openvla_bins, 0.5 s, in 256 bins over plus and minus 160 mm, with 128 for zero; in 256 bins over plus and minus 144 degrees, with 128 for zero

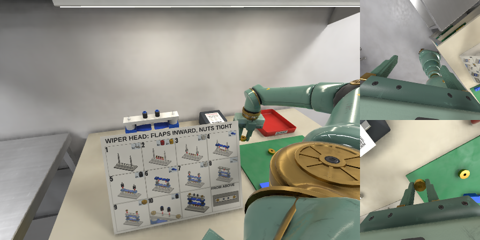R 287 81 730, -1 82 58, 100 4 -5, 28. L -484 174 41, 0 81 58, 66 -44 61, 110. Base. Head -49 35. Camera 567, 0 -81 -58

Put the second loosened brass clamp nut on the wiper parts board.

128 158 150 128 128 128 0 128 128 128 128 128 128 255 128 128 128 128 128
